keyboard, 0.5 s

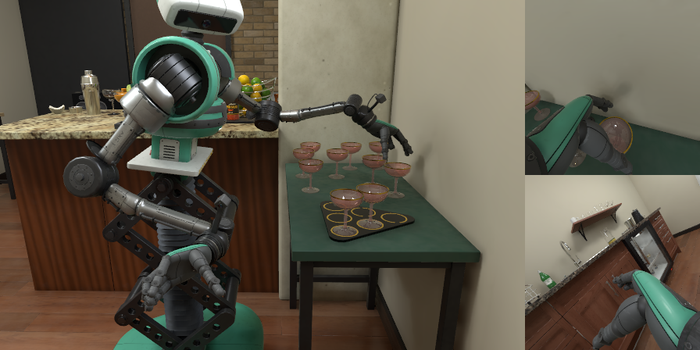R -137 388 600, 29 20 -94, -93 -17 -32, 96, tips 15 -12 123, 21 106 124, 4 106 125, -13 107 122, -28 104 102. L 448 316 1295, 28 86 -43, -84 0 -55, 96, tips 15 13 123, 24 -106 124, 6 -106 125, -10 -40 66, -21 -39 60. Base. Camera 465, 0 28 96, 100 1 0

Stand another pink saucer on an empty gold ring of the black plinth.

L> d4 f4 w6
